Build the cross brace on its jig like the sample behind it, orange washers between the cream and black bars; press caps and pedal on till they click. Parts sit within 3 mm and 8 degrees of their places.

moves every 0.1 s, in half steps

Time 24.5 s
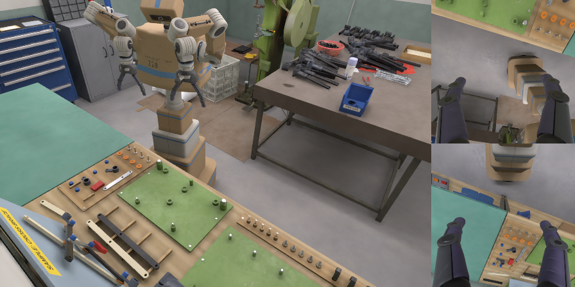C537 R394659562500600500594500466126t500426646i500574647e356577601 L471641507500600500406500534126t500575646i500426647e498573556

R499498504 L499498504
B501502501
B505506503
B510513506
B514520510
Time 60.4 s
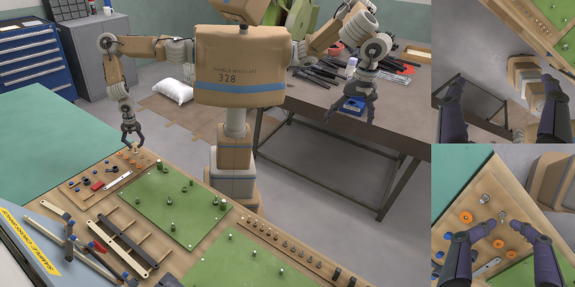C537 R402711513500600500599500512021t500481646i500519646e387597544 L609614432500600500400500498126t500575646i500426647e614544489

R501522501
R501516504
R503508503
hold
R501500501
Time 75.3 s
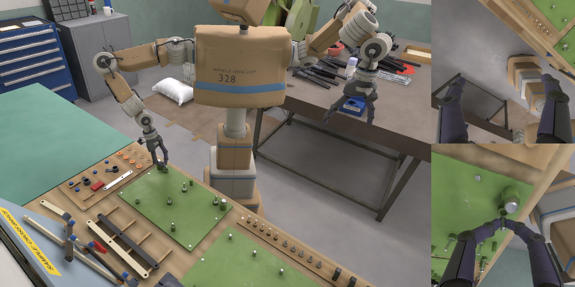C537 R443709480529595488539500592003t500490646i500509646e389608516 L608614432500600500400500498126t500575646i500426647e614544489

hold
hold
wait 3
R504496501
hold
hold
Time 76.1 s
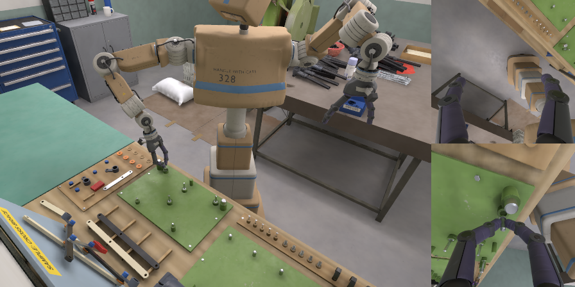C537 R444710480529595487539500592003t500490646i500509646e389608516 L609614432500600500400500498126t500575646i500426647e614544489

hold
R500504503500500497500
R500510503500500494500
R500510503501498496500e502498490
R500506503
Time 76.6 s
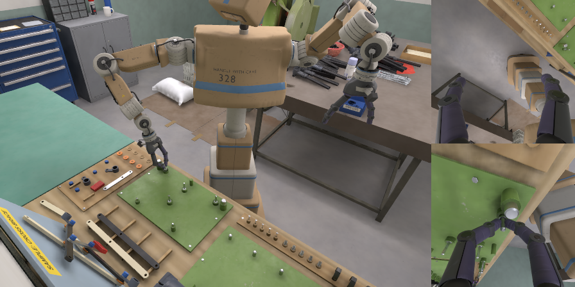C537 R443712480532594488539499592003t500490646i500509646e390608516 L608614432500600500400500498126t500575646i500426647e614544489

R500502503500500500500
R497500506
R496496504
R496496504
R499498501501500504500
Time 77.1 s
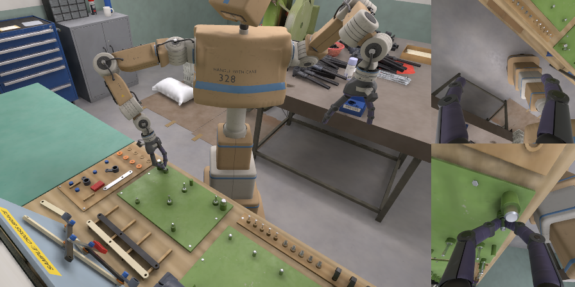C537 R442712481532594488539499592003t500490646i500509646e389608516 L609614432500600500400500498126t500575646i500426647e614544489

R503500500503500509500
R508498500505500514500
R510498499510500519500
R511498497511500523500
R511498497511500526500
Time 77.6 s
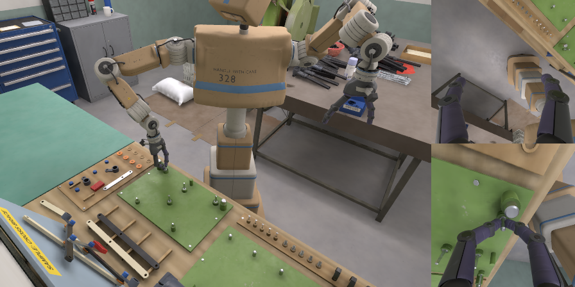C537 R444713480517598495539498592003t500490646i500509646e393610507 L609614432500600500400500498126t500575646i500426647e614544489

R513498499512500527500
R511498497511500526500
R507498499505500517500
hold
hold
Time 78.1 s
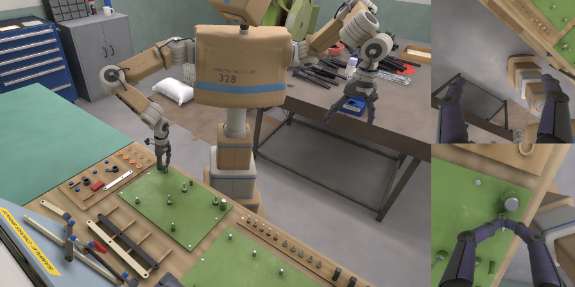C537 R445713479502600501539499592003t500490646i500509646e401612494 L609614432500600500400500498126t500575646i500426647e614544489

hold
Rt500508497i500488495
Rt500503499i500496498
Rt500499500i500501500
Rt500497500i500503500
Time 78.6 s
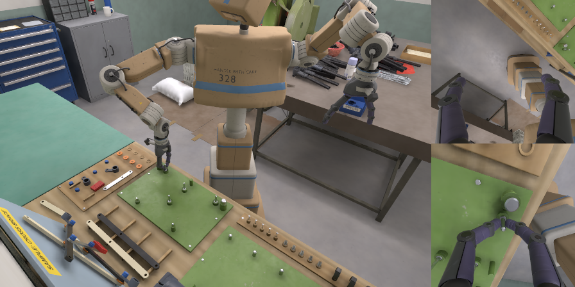C537 R445713479502600501539499592006t500488646i500511647e401612494 L609614432500600500400500498126t500575646i500426647e614544489

Rt500495500i500504500
Rt500494500i500506500
Rt500497500i500504500
hold
R501494501
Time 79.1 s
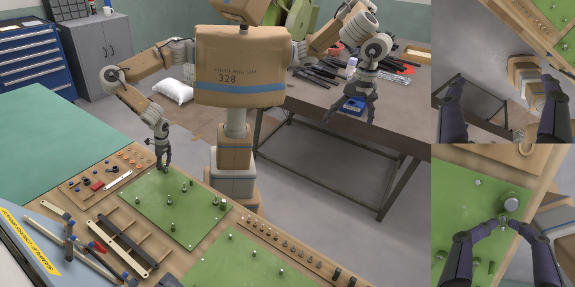C537 R445713479502600501539499592016t500483646i500516647e401612494 L609614432500600500400500498126t500575646i500426647e614544489

R501486501
R501472501
R501452501
R501440501
R501448501
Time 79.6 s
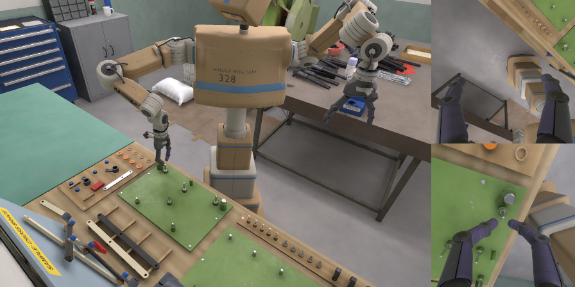C537 R445703479502600500539499592016t500483646i500516647e399608495 L609614432500600500400500498126t500575646i500426647e614544489

R500464503
R500480503
hold
hold
hold
B500498504
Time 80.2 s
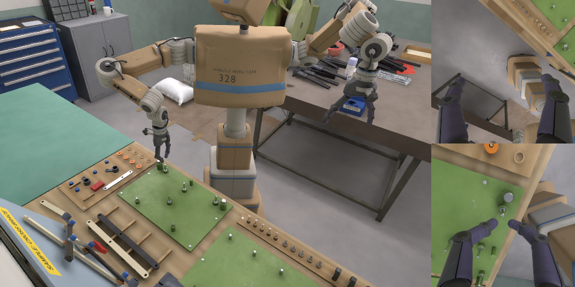C537 R445699479502600501539499592016t500483646i500516647e399606495 L609614432500600500400500498126t500575646i500426647e614544489

B501494514
B501487528
B502480542
B503474555
B504470565
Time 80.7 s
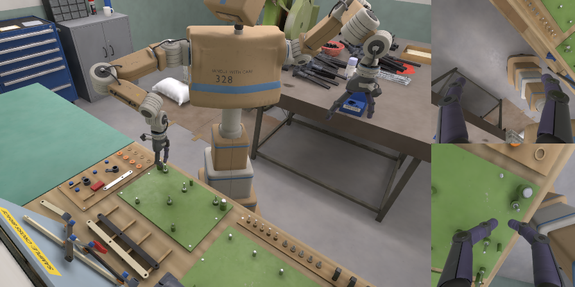C537 R445699469502600501528499596016t500483646i500516647e397606478 L614614441500600500401500486126t500575646i500426647e612544499

B505467571
B505466572
B505467572
B504470566
B503472560
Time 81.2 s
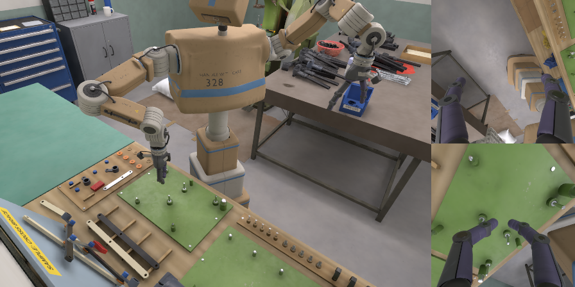C537 R450700445502600502502498600016t500483646i500516647e401606442 L619614462500600500408500460126t500575646i500426647e603544518

B502477548
B502483535
B501491520
hold
hold
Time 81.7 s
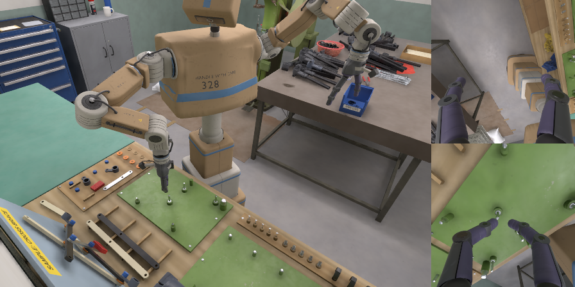C537 R453700436501600502491498600016t500483646i500516647e406606427 L620614472500600500413500450126t500575646i500426647e598544526

hold
hold
hold
hold
hold
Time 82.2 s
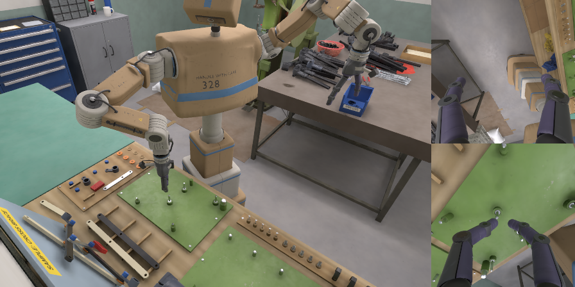C537 R453699436501600502491499600016t500483646i500516647e406606428 L620614472500600500413500450126t500575646i500426647e598544525

hold
R496498495500504500500t500495500i500505500
R489500482500508500500
R479504462498514501500
R469508442498520501500
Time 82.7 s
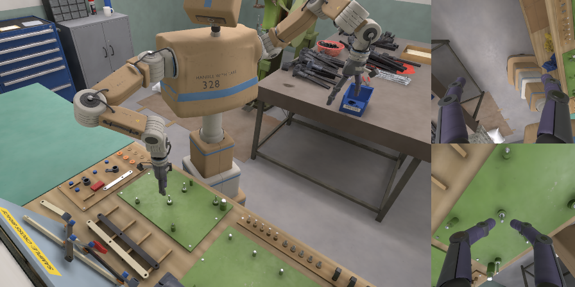C537 R451700431501600501497499600025t500479646i500520647e403605429 L620614472500600500413500450126t500575646i500426647e598544525

R461510426500528500500
R454510415498532501500
R451512406498534501500
R449512406498534501500
R452512408497536503500
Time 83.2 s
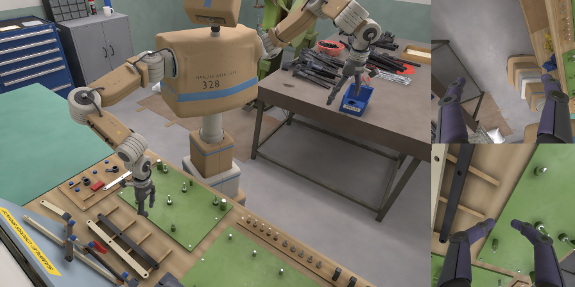C537 R439704407502600501526498597026t500478646i500521647e399605431 L620614472500600500413500450126t500575646i500426647e598544525

R452512409497536503500
R451512406499534502500
R452512408498534501500
R457510419496530501500
R465508435497524503500
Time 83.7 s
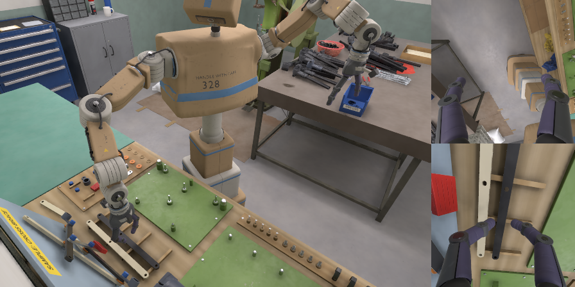C537 R426708383501600501554499584026t500478646i500521647e409609426 L620614472500600500413500450126t500575646i500426647e598544525

R478504456499518502500
R487500475499512502500
R493498489
hold
R501496504
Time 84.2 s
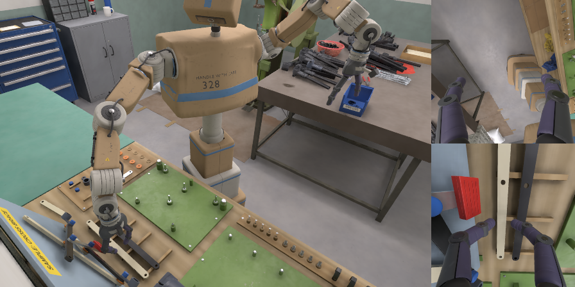C537 R422710375500600500562500579026t500478646i500521647e419612423 L620614472500600500413500450126t500575646i500426647e598544526

R501494504498500501500
hold
R502496506
hold
hold
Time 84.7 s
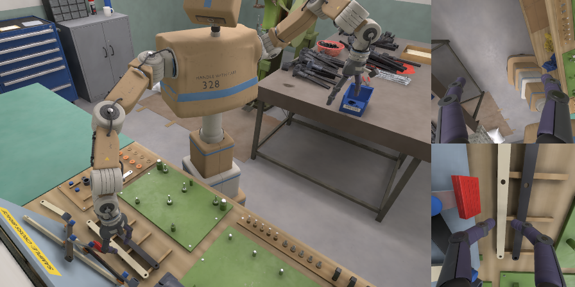C537 R422709375500600500562501579026t500478646i500521647e418612424 L620614472500600500413500450126t500575646i500426647e598544525

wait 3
R500494506
hold
R502496506
hold
hold
R501508504
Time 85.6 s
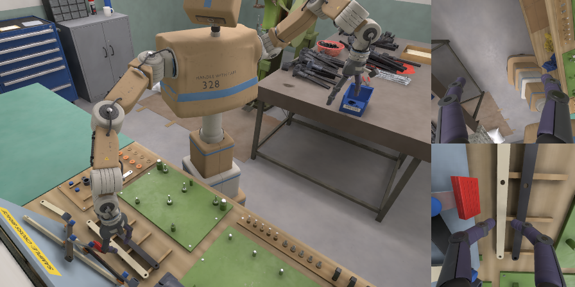C537 R422709376500600500562501579026t500478646i500521647e417612424 L620614472500600500413500450126t500575646i500426647e598544525

R501522502
R501528502
R501526504
R501520504
R502512506
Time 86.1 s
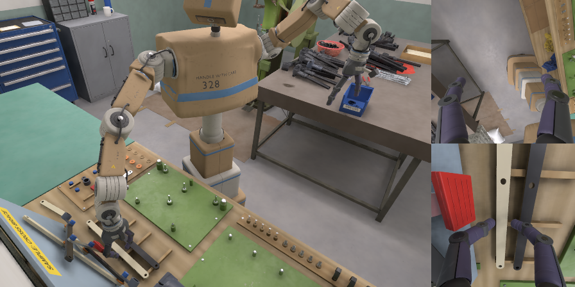C537 R422717375500600500562500579026t500478646i500521647e424618423 L620614472500600500413500450126t500575646i500426647e598544525

R506506515500500500500
R513500523
R514496527
R507496527500498500500t500501500i500502500
R492496529500494500500
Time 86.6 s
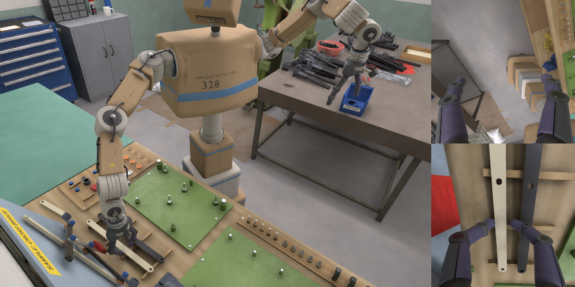C537 R424718379500600500561500579026t500478646i500520646e418617425 L620614472500600500413500450126t500575646i500426647e598544526

R474498532500490500500i500502500
R465498532500490500500
R469498529500492500500
R481498520i500502501
R496496509499498498500
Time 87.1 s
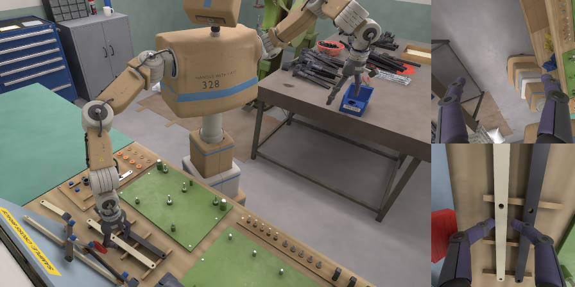C537 R417718386499600500555500583026t500478646i500521646e407615429 L620614472500600500413500450126t500575646i500426647e598544525

hold
hold
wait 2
R501496502i500499500
hold
R501496502
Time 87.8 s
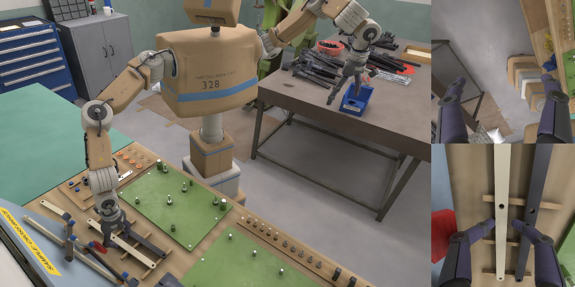C537 R417718386500600500555500583026t500479646i500521647e407614429 L620614472500600500413500450126t500575646i500426647e598544525

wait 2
Rt500506500i500494500
hold
Rt500501500i500494500
hold
Rt500517493i500477489
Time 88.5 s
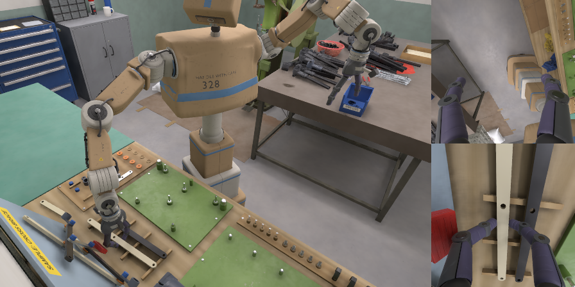C537 R417718386500600500555500583019t500481647i500516647e407614429 L620614472500600500413500450126t500575646i500426647e598544525

Rt500532482i500459472
Rt500541473i500449456
R501486504
R501474504
R507454509500498500500
